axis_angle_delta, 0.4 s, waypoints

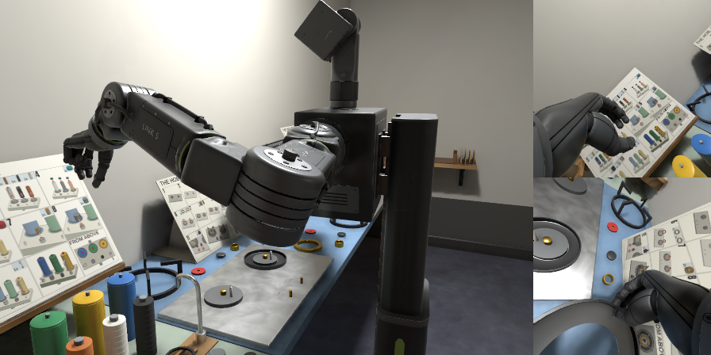R 452 -345 111, -22 -26 -94, 61 72 -34, 0, tips 12 33 104, 20 43 104, 6 45 104, -8 35 47, -18 35 43. L 439 379 400, 34 -9 -94, -91 24 -35, 22, tips 13 -22 104, 20 -56 105, 5 -56 105, -8 -34 55, -18 -33 50. Base. Camera -121 932 555, 35 -91 -21, -93 -36 0

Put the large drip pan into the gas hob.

right position: -1.6 15.5 2.9; rotation: -0.65 0.75 0.11 1.9; thumb: 0.2 2.4 -1.2; index: -0.3 -0.8 -0.4; middle: -0.1 -1.0 -0.5; ring: 0.0 0.0 0.0; little: 0.0 -0.1 0.1
left position: 0.0 0.1 0.0; rotation: -0.98 0.22 -0.04 0.1; gripper: 2.1; thumb: 0.0 0.0 0.0; middle: 0.0 0.0 -0.1; ring: 0.0 0.0 0.0; little: 0.0 0.0 0.0
base: 0.0 0.0 0.0
